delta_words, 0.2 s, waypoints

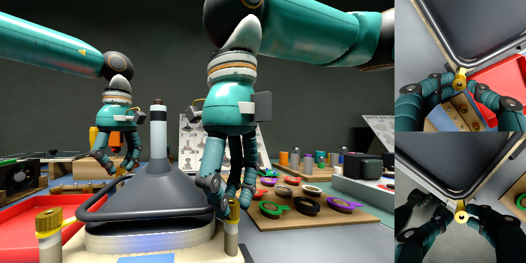R 43 96 171, 0 100 0, 68 0 74, 18, tips 0 -19 145, 12 16 146, -12 17 147. L -191 96 321, 0 100 0, -45 0 -89, 18, tips 0 18 145, 12 -17 146, -12 -16 146. Base. Head -7 2. Camera 197, 0 4 100, 100 0 0

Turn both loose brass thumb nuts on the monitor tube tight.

R up 2 ccw 12 open 1t500500500i500501500m500500500 L up 2 ccw 12 open 1t500500500i500500500m500499500 B500500500 E503504
